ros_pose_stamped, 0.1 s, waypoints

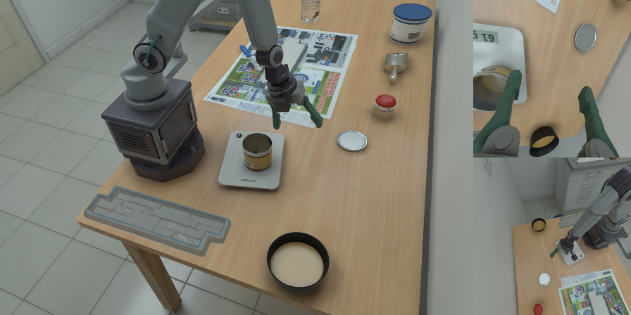R 379 90 151, 29 16 -94, 96 1 29, 100. Camera 532 -579 750, -31 61 -73, 92 38 -8
pose: {position: {x: 0.3789, y: 0.0903, z: 0.1510}, orientation: {x: 0.684, y: 0.710, z: 0.161, w: 0.048}}
gripper: {position: 0.1000}

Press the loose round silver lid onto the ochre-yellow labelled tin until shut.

pose: {position: {x: 0.4367, y: 0.1421, z: 0.1387}, orientation: {x: 0.745, y: 0.651, z: 0.083, w: 0.122}}
